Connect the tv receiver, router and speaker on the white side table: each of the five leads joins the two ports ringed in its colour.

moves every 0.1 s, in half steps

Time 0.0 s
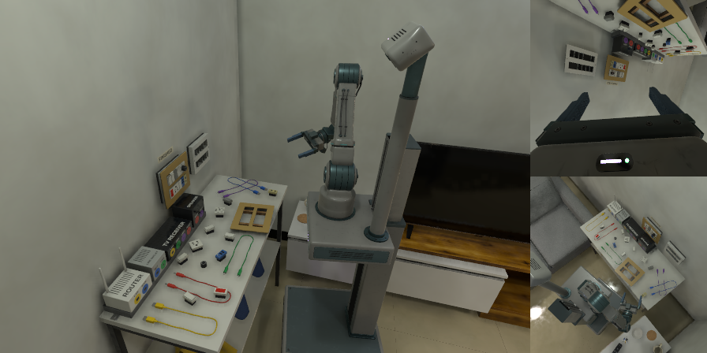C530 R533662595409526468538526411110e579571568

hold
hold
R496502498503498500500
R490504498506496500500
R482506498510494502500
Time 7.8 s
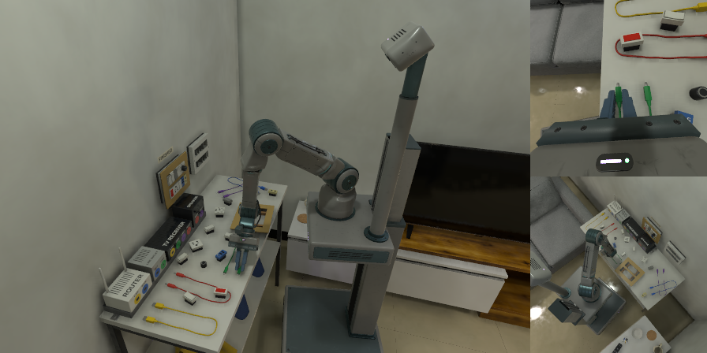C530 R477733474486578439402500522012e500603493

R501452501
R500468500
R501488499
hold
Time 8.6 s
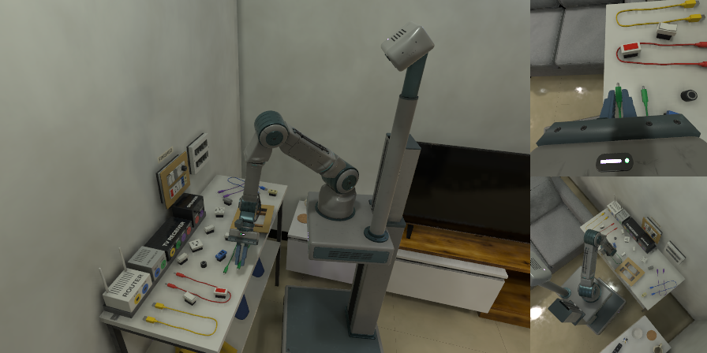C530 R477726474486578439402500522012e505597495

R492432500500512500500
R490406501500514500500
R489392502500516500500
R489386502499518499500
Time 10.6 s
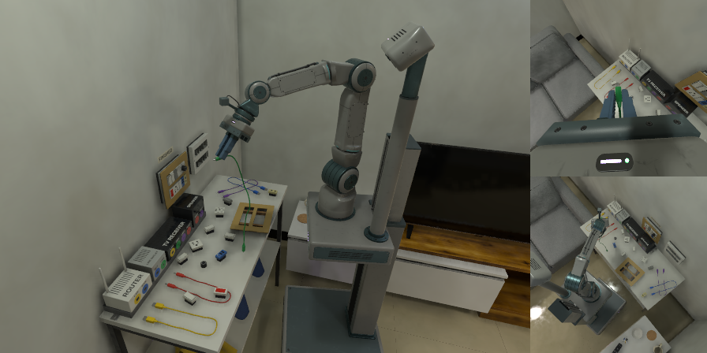C530 R464614481448577464443500582012e577561528

R498482568500540500500
R499500572500540500500e526502514
R499506575500540500500
R499508575501540499500
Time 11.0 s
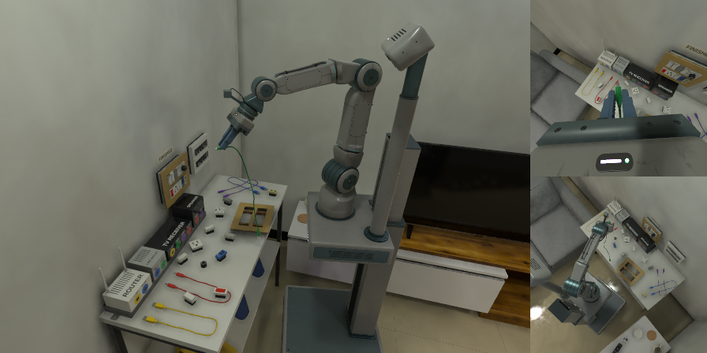C530 R463613497440577480469500595012e583561531

R499514572501540499500
R495536556500538500500
R492566538500536500500
R487590507500526500500
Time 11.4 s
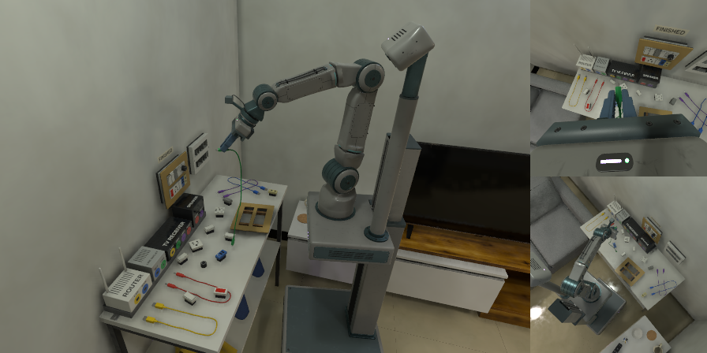C530 R462623507437578497495500600012e584561528

R484602480500516500500
R483606467499510499500
R483606464499510499500
R483604461500508500500
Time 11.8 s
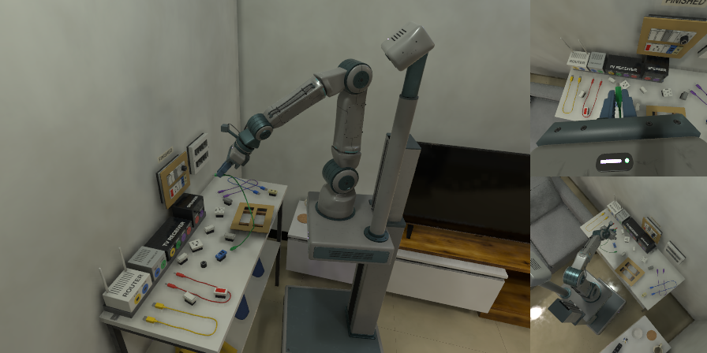C530 R458646500437578502503500600012e572560523

R483604461500508500500
R483606464500508500500
R480606467499510501500
R475606474499510501500
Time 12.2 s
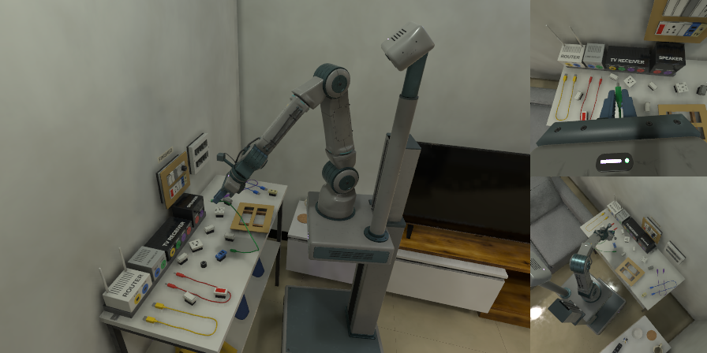C530 R454669492438578505509500600012e553563517

R470604482499508501500
R462604494500508500500
R456602503500508500500
R453602508499508501500
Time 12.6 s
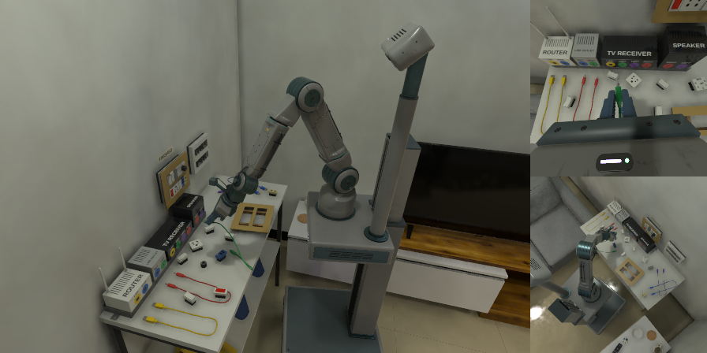C530 R446691491438578509515500599012e531572508

R451600512499508501500
R451600512499508501500e404570488
R451600512500508500500
R453598514501510501500
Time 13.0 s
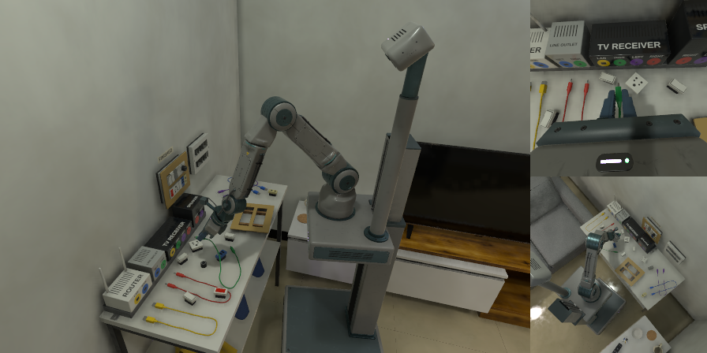C530 R436713494439578513521500598012e511587505

R453590514500510503500
R457564513499508501500
R461536511500506500500e471540492
R473514509500504500500e488520490
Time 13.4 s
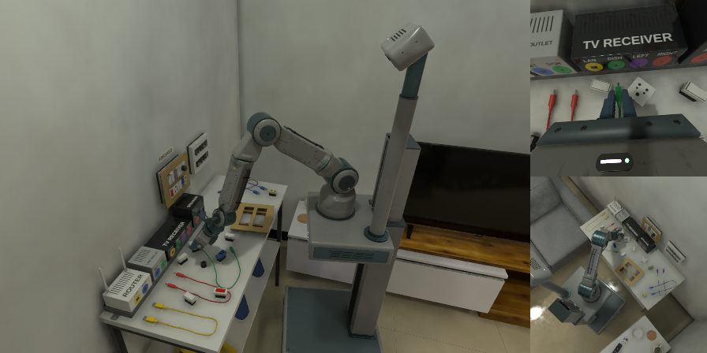C530 R427725496439578517526500596012e499600504

R486504502
hold
hold
hold
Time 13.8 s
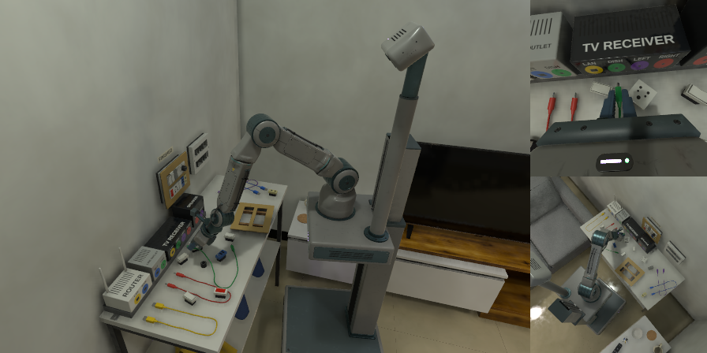C530 R426726497439578516527500596012e498601503

hold
R488498505
R477498508
R471498507500498500500
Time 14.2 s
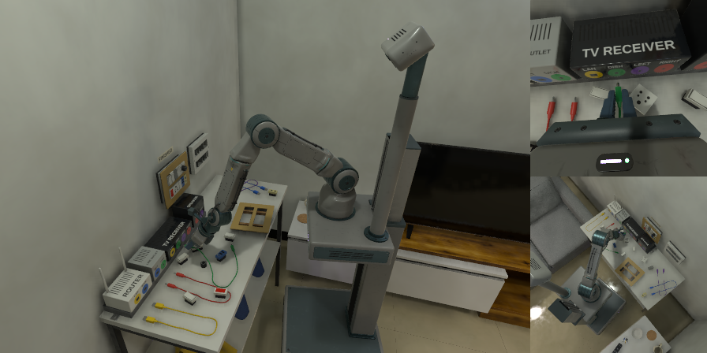C530 R423725497439578516527500596012e498602504

R473498506
R479498506
R484500504
R487500504
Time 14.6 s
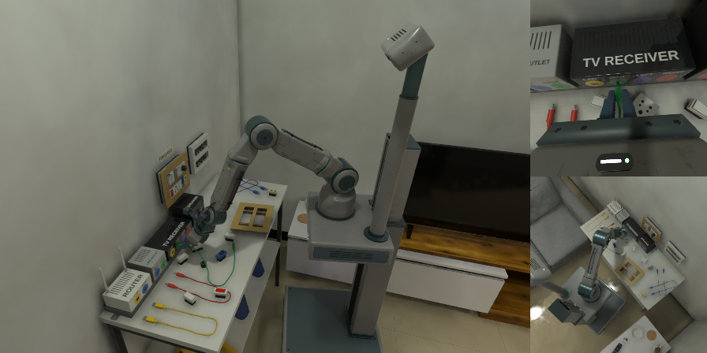C530 R419725499439578516526500597012e496603504

R487500504
R487500504
R484500504
R481500504
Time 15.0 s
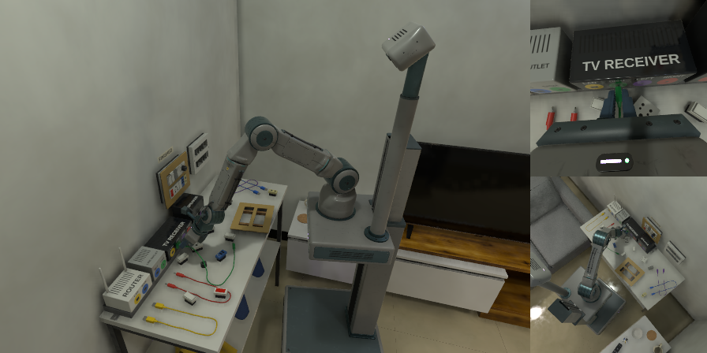C530 R417725499440578516526500597012e496604504

R480500505
R477500505
R477500505
R477500505
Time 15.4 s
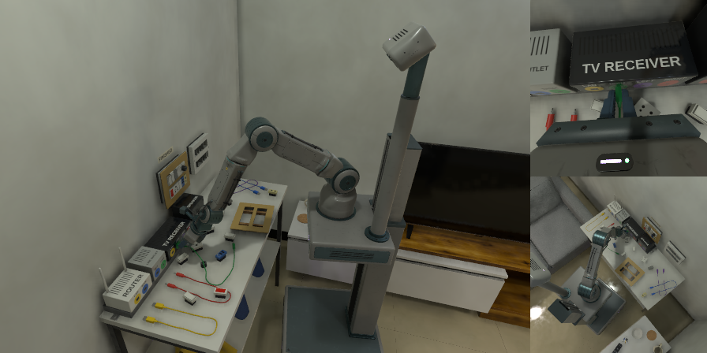C530 R416725499441579516526500597012e496605503

hold
R486498502
R496498501
R500498500e501498499
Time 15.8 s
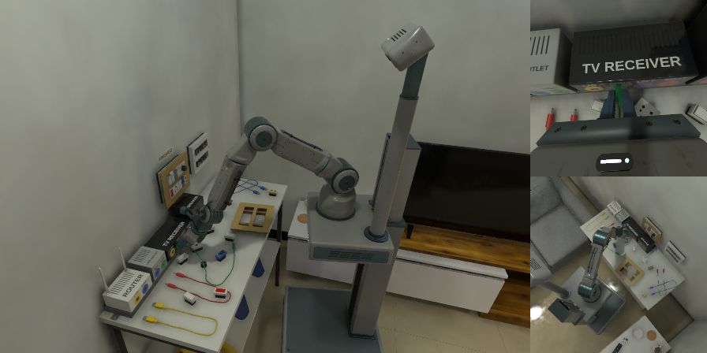C530 R416725499440578516526500597012e496604504

R504498499
hold
hold
R501498501500500500514
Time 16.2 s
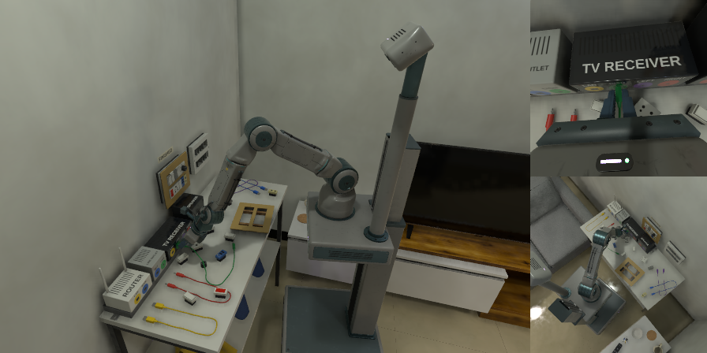C530 R416725499439578516526501597012e496604503

R500496497500500500516
R509482483500502500500
R518470461500504500503
R518478431501508501500
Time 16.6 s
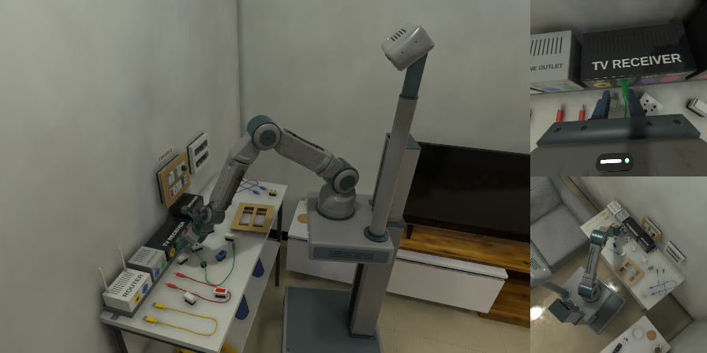C530 R419721494439578517528501596031e499602500

R510496408501512501500
R505522403501512501500
R503536412501510501500
R502540438500506500500
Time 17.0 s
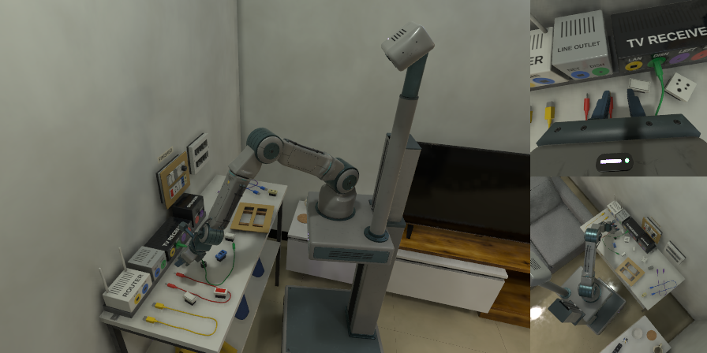C530 R420726474440577523535500594031e499608488

R501536460500504500500
R502524482
R500514492
hold
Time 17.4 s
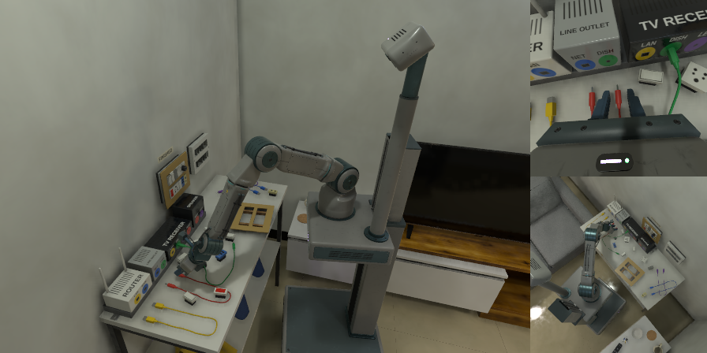C530 R420731470440577523536500593031e498613484

R500502500
hold
hold
hold
R499510499500500503497
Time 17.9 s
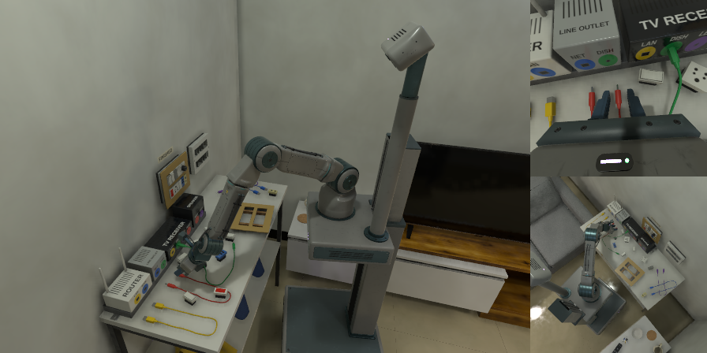C530 R420731470440577523536500593029e498614484

R500522497501498504493
R500526497
R499520499500498503500
R500512500500498503500
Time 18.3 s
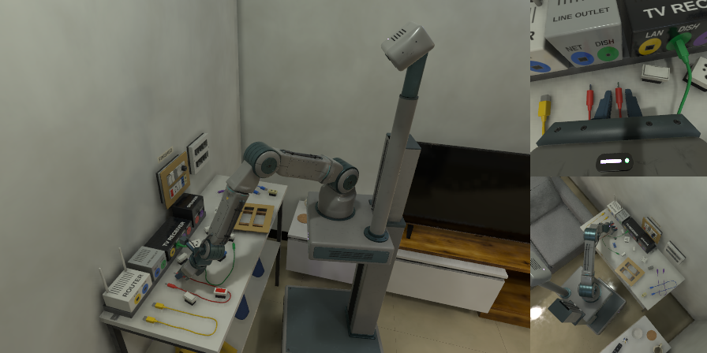C530 R420736470438575523535501594024e497617481

hold
hold
R500498500500500500496
R500500500
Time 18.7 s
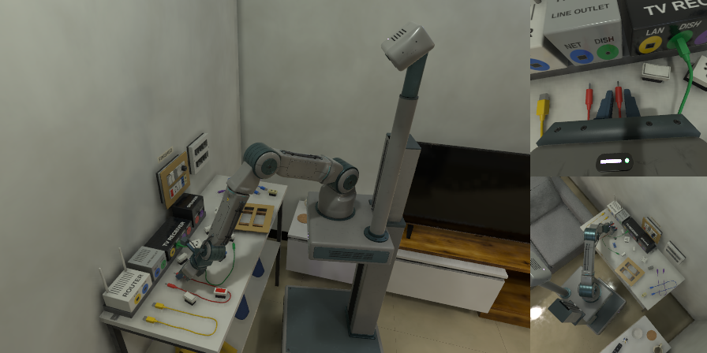C530 R420736470438575523535500594020e497618481

hold
hold
R499500501500500500481
hold
hold
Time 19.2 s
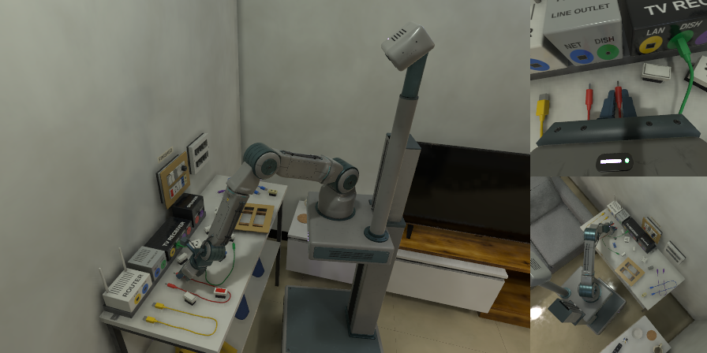C530 R420736470438575523535500594012e497618481

hold
R500498500
R500488500
R501476501
R501460501
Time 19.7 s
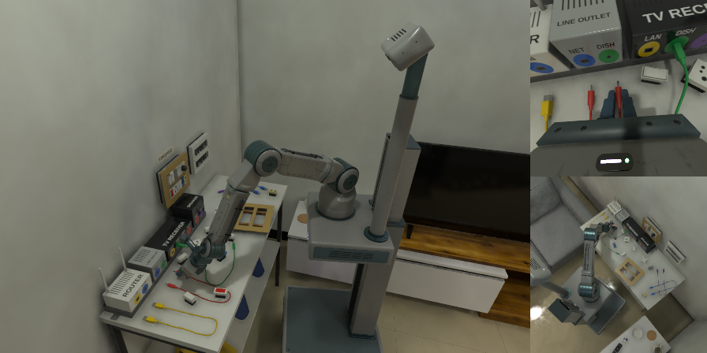C530 R420733470438575523535500594012e498616481

R500452500
R500466500
hold
hold
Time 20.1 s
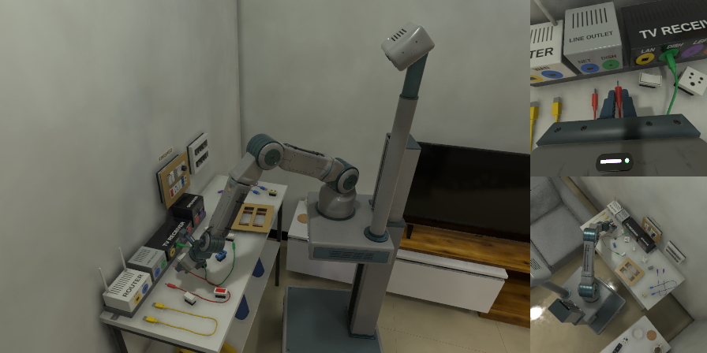C530 R420727470438575523535500594012e500611483

R500500500
R503494497
R515474486501500501500
R529448473501498504500
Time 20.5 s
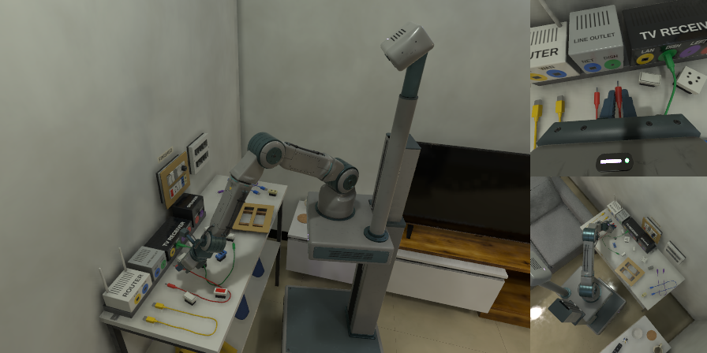C530 R422724468437574523534500594012e501610483

R541426462503496506500
R548416458503496506500
R550412457503496506500
R550412457503496506500
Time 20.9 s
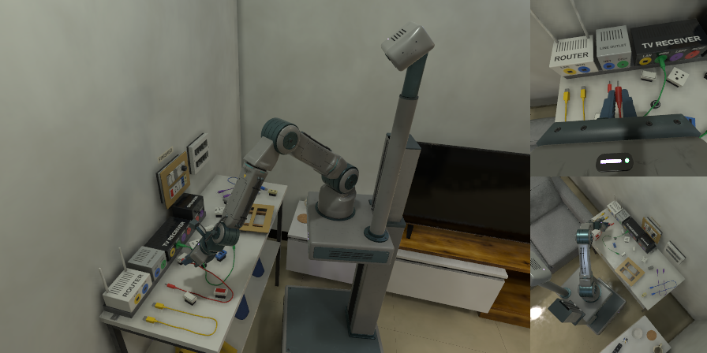C530 R432706459433571522531500595012e512597482

R550412457503496506500
R550412457503496506500
R549410465503496506500
R546410482503496506500
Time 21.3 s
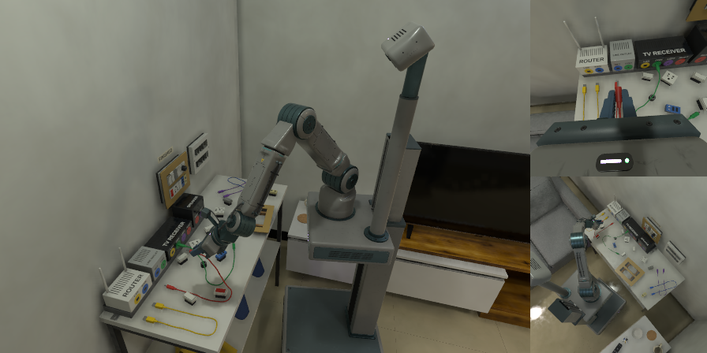C530 R442687451429568520528500596012e524585483

R535418520501496507500
R523432560501498507500
R511450591
R500464603503500503500
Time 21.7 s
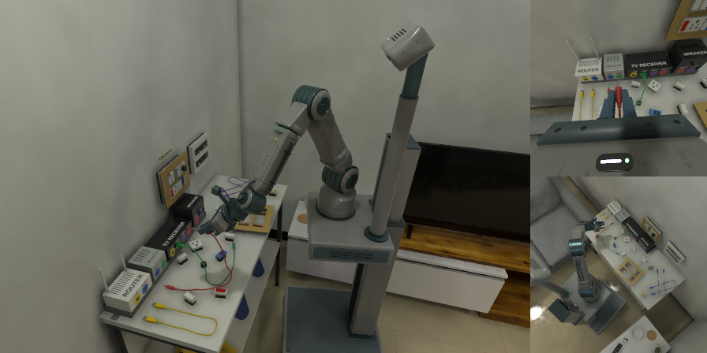C530 R447673464426565520526501596012e535574493

R496472607
R496478607500500503500
R493498604
R489522600500500500500
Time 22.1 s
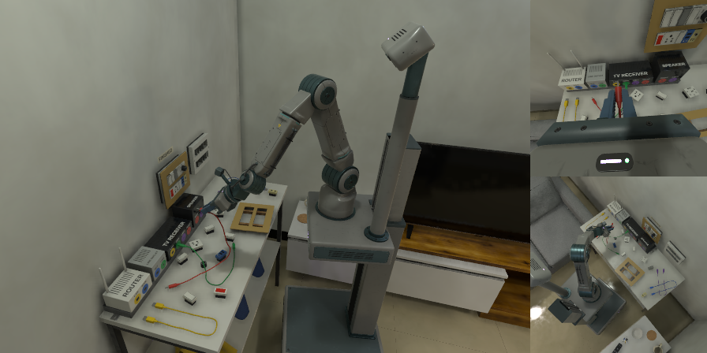C530 R446671487425563520526501596012e540569504

R484554586500500494500
R483578570499500493500
R482592557497500491500
R483596552497500491500
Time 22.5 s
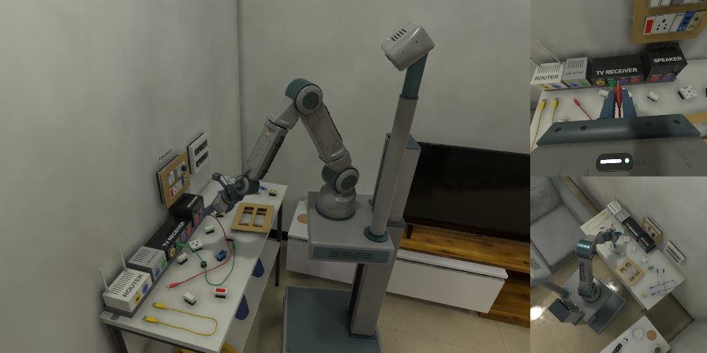C530 R442688502429568519526500596012e530573506

R483596549497500491500
R483596549497500491500
R481596550497498491500e413558562
R480596549497498491500e412564587
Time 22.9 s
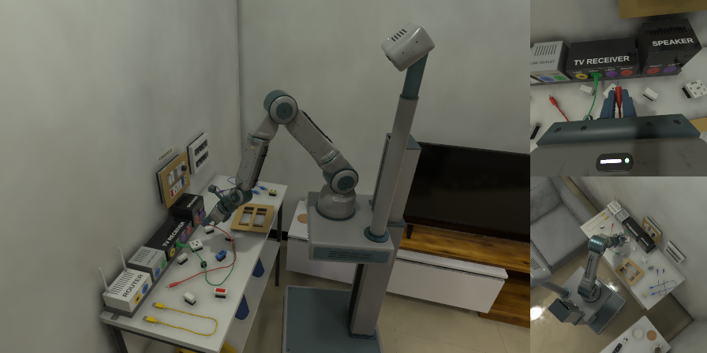C530 R438709512433572518526500597012e512584513

R477594546496500493500e419572595
R473586536497500494500e430576589
R468560524e451562570
R465534516
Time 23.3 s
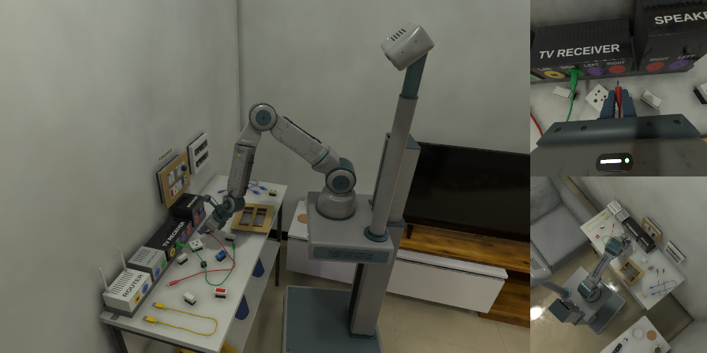C530 R432724519436575517526500597012e497599530

R474514508500498500500
R486504502
hold
hold
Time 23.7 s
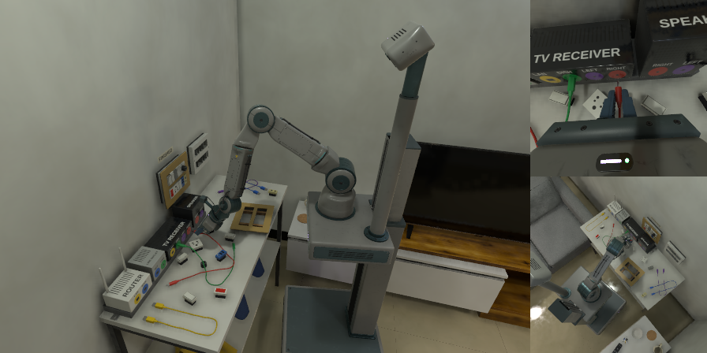C530 R429726520436575517525500597012e496601532

R500498500
hold
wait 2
R493500501
R484500504
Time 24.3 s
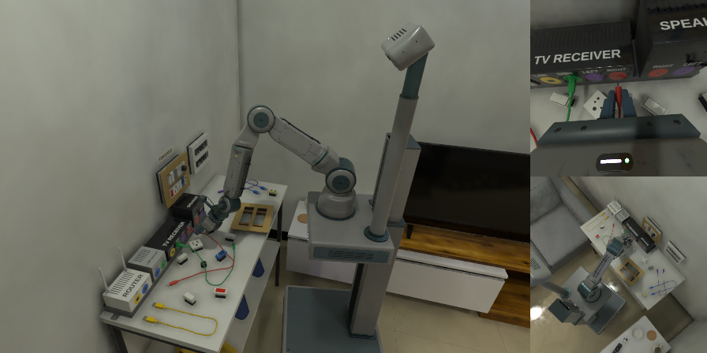C530 R428725520436575516525500597012e496601532

R483500505
R484498504
R487500504
R487500504
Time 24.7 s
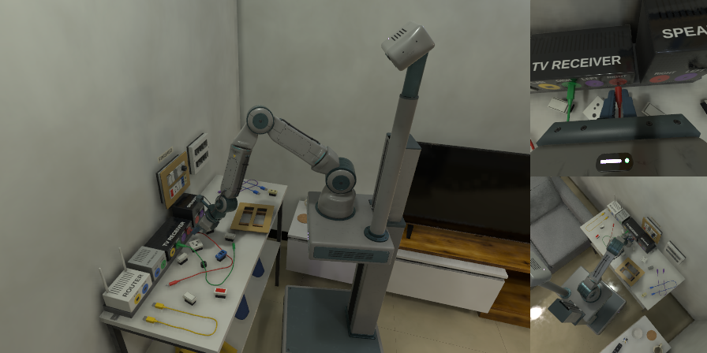C530 R425726521436575517525500597012e495602532

R484498504
R481498504
R480500505
R477500505
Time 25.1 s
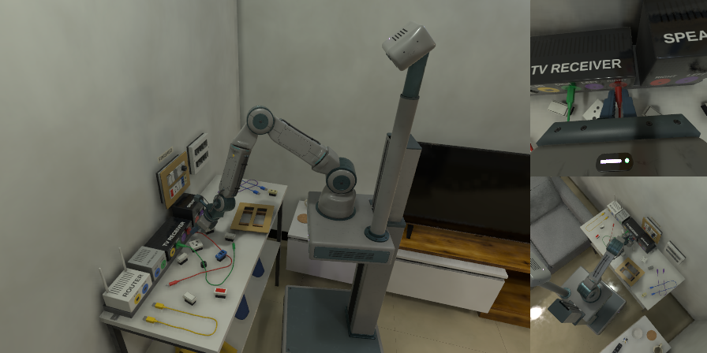C530 R424725521437576517525500597012e495603532

R471500507
R469500507
hold
hold
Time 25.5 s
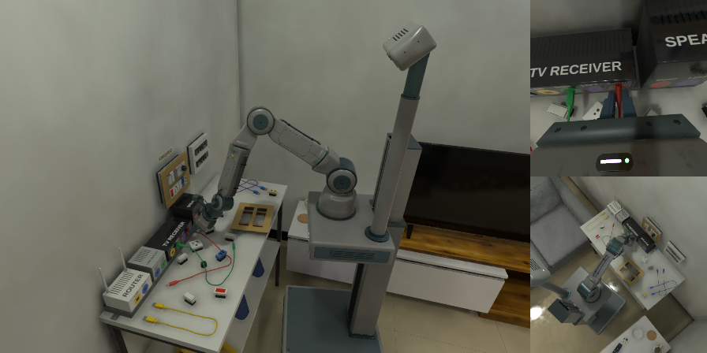C530 R423726521438576516525500597012e495603531

R484498504
R493498501
R499498499
R501498499
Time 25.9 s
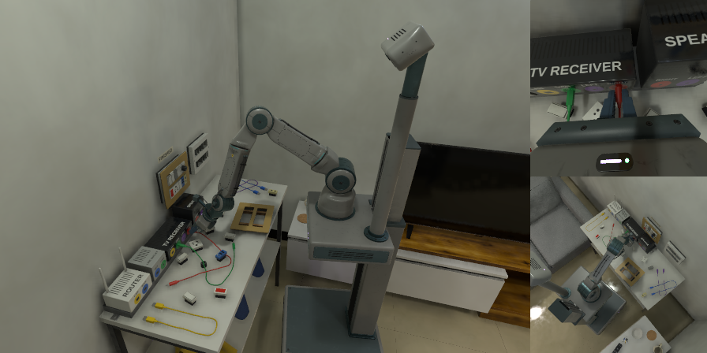C530 R423726521437576517525500597012e495603532

R501498499
hold
hold
R500500500500500500514
R503498500
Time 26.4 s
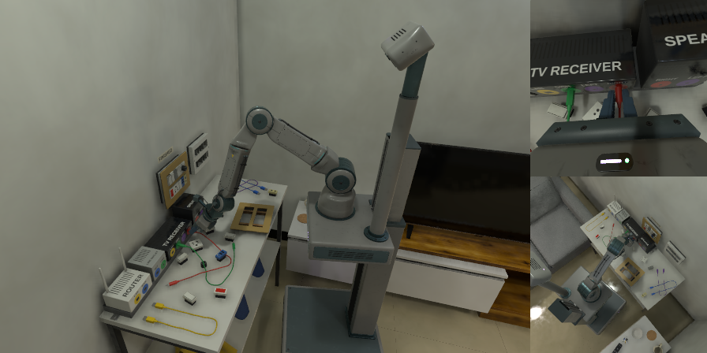C530 R423726521436575517525500597025e494603532

R519480496e514480492
R539464489e529460490
R559466470500494500500e530460488
R564484449500488500500
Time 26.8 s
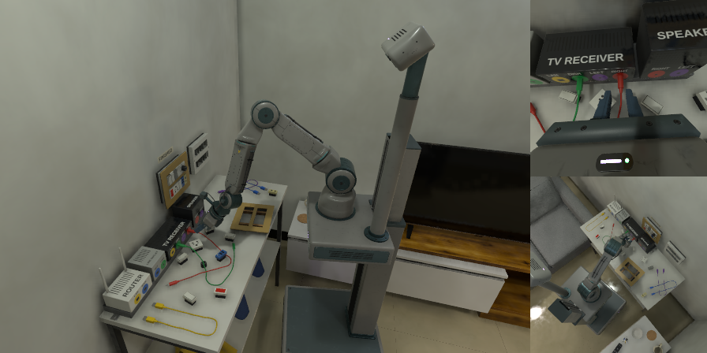C530 R432720517436575515522500597026e499597531

R534496425500480500500
R496502408500470500503
R470504400500466500500e487516471
R463506401500464500500e484520468
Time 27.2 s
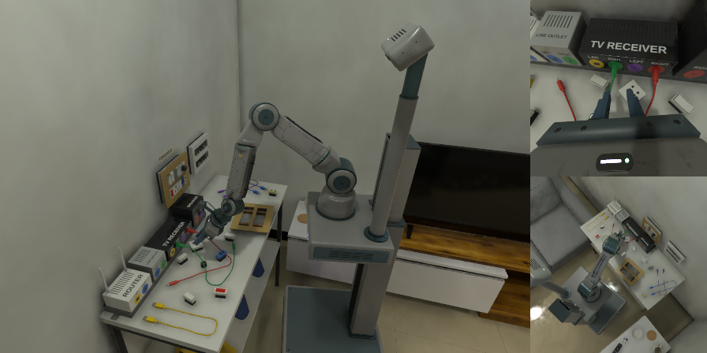C530 R431720497434575501501500600029e499597526

R461504400500464500500e483522470
R458504402500464500503e481524474
R460506404499464501500e478532485
R461510405499464501500e475538491
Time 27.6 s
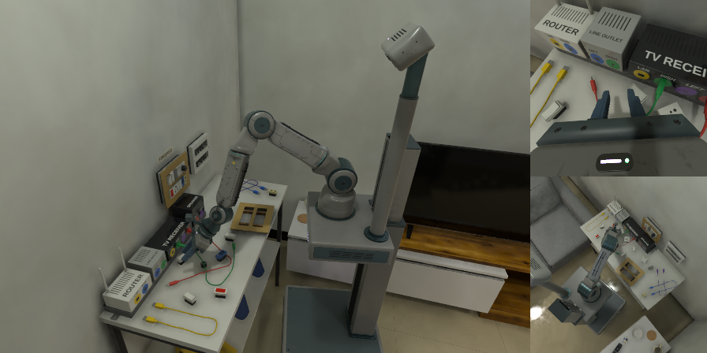C530 R422722476436575483475500597032e495603520

R464520411500468500500e472546488
R468532418500472500500e469556488
R478536441499480499500e470556500
R487534468499488501500e477544505
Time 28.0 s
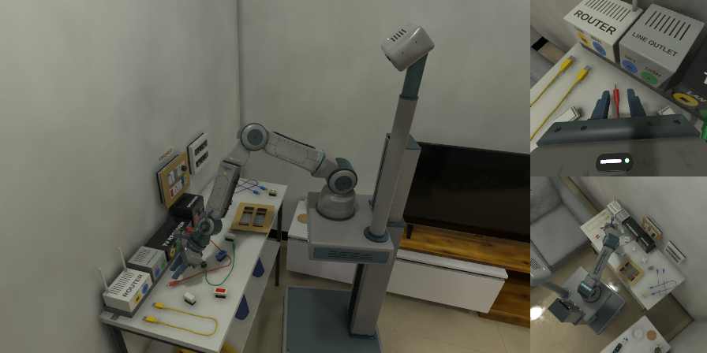C530 R416728461441576472458500591032e489613518

R493522487499494501500e486528505
R497512494
R499504499500498500500
hold
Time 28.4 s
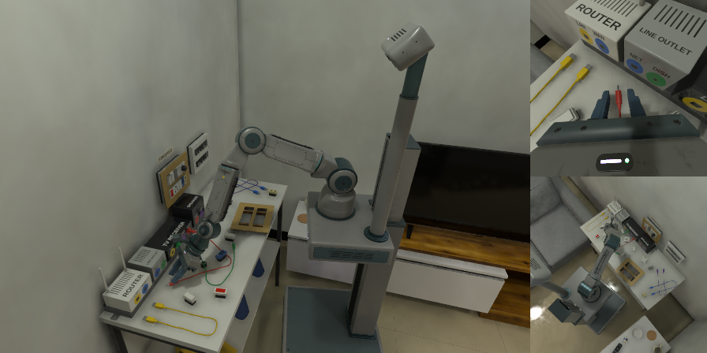C530 R416731460441575471455500590032e487617518

hold
R500500500
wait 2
R501512499499500501496
R500524497499498501492
R499526499
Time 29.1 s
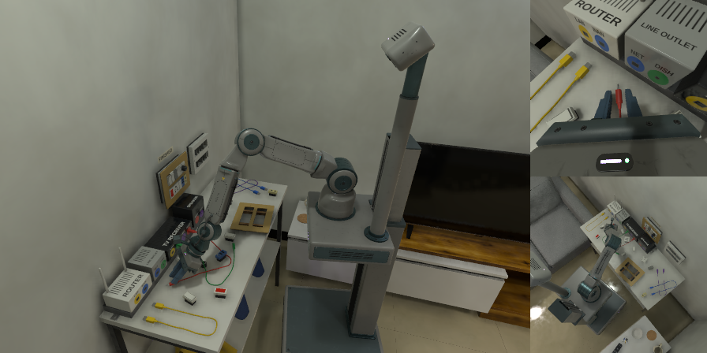C530 R416733460441575470455501589024e485620520

R500520497
R501512499499500501500
hold
hold
